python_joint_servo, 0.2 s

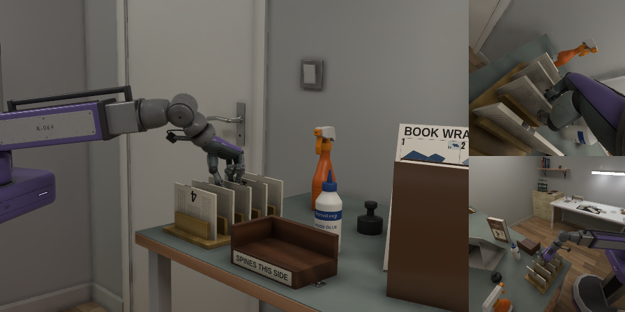R joints -10 98 59 20 -63 -60, 671 168 115, 27 -15 -95, 49 87 -1, 17, tips 16 31 121, 24 64 123, 6 64 123, -9 31 79, -18 32 71. Torso joints 655. Base. Camera 1195 -1304 487, -32 93 -19, 94 33 1
arm.servo_j([-0.176, 1.714, 0.059, 0.353, -1.098, -1.053])
arm.gripper.move(0.017)
arm.move_thumb(0.016, 0.031, 0.121)
arm.move_index(0.024, 0.064, 0.123)
arm.move_middle(0.006, 0.064, 0.123)
arm.move_ring(-0.009, 0.031, 0.079)
arm.move_little(-0.018, 0.032, 0.071)
torso.move(0.655)
base.move(0.000, 0.000, 0.000)

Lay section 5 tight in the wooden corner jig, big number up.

arm.gripper.move(0.016)
arm.move_thumb(0.015, 0.031, 0.121)
arm.move_index(0.024, 0.061, 0.123)
arm.move_middle(0.006, 0.062, 0.123)
arm.move_ring(-0.009, 0.031, 0.078)
arm.move_little(-0.018, 0.033, 0.071)
